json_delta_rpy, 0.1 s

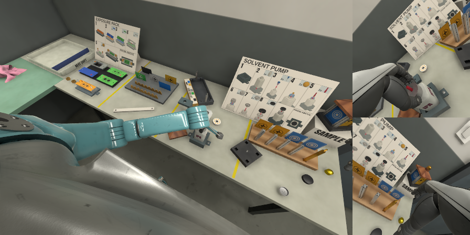R 553 -401 203, 0 0 -100, 98 -17 0, 96, tips 15 -12 123, 21 106 124, 4 106 125. L 463 99 122, 0 1 -100, -100 -8 0, 30, tips 16 -25 124, 24 -70 125, 6 -70 125. Base. Camera 96 36 679, 51 29 -81, 49 -87 0

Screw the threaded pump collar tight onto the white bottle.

{"left": {"rotation": {"roll": -0.1, "pitch": 0.2, "yaw": -11.5}, "grip": 0.15, "thumb": {"thumb_x": 0.2, "thumb_y": -0.9, "thumb_z": 0.4}, "index": {"index_x": -0.5, "index_y": 1.5, "index_z": 0.0}, "middle": {"middle_x": 0.0, "middle_y": 1.1, "middle_z": -0.1}}}
